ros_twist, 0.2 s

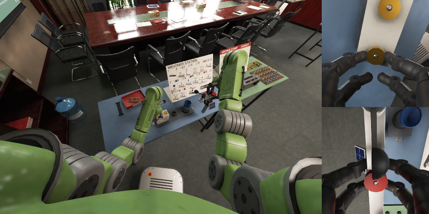R 596 -287 273, -1 0 -100, 86 51 -1, 16, tips 18 -15 145, 18 17 145, -18 17 145, -18 -16 145. L 490 83 116, 0 0 -100, -73 -69 0, 20, tips 18 18 146, 18 -18 146, -18 -11 144, -18 11 144. Base. Camera 107 6 812, 56 6 -83, 10 -99 0

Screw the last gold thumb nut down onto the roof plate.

right_twist: {linear: {x: 0.000, y: 0.000, z: 0.000}, angular: {x: 0.00, y: 0.00, z: 0.00}}
right_gripper: {position: 0.002}
right_thumb: {thumb_x: 0.000, thumb_y: 0.000, thumb_z: 0.000}
right_index: {index_x: 0.000, index_y: 0.000, index_z: 0.000}
right_middle: {middle_x: 0.000, middle_y: 0.000, middle_z: 0.000}
right_ring: {ring_x: 0.000, ring_y: 0.000, ring_z: 0.000}
left_twist: {linear: {x: 0.004, y: 0.000, z: -0.001}, angular: {x: -0.02, y: 0.00, z: -0.11}}
left_gripper: {position: 0.005}
left_thumb: {thumb_x: 0.000, thumb_y: -0.024, thumb_z: -0.008}
left_index: {index_x: 0.000, index_y: 0.038, index_z: -0.019}
left_middle: {middle_x: 0.000, middle_y: 0.031, middle_z: -0.016}
left_ring: {ring_x: 0.000, ring_y: -0.031, ring_z: -0.016}
cmd_vel: {linear: {x: 0.000, y: 0.000}, angular: {z: 0.00}}
